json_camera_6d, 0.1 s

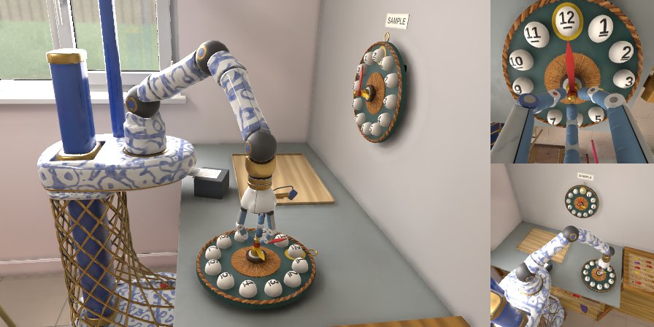R 32 191 981, -3 92 38, -26 36 -90, 22, tips 0 -19 147, 16 9 146, -16 9 147. Base. Camera 660, 3 -92 -38
{"arm": {"position": [0.032, 0.191, 0.981], "rotation": [0.965, 0.123, -0.230, -0.259, 0.362, -0.895], "gripper": 0.022, "thumb": [0.000, -0.019, 0.147], "index": [0.016, 0.009, 0.146], "middle": [-0.016, 0.009, 0.147]}, "base": [0.000, 0.000, 0.000]}

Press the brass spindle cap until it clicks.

{"arm": {"position": [0.031, 0.187, 0.979], "rotation": [0.965, 0.123, -0.230, -0.259, 0.362, -0.895], "gripper": 0.022, "thumb": [0.000, -0.019, 0.147], "index": [0.017, 0.009, 0.146], "middle": [-0.016, 0.009, 0.147]}, "base": [0.000, 0.000, 0.000]}
